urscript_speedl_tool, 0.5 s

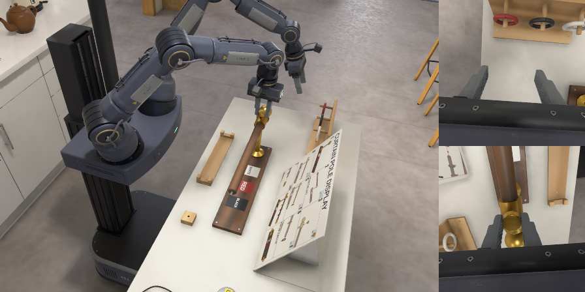R 173 809 1041, 0 100 0, -92 0 38, 26. L 346 829 1246, 32 94 -11, -33 0 -94, 70. Base. Camera 1022, 2 68 73, 100 -3 0

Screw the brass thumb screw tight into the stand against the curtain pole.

speedl(in_tool([0.000, -0.001, 0.000, 0.00, 0.00, 0.49]), a=5) # right
rq_move(164) # right
speedl(in_tool([0.000, 0.000, 0.000, 0.00, 0.00, 0.00]), a=5) # left
rq_move(93) # left
set_base([0.000, 0.000, 0.000])
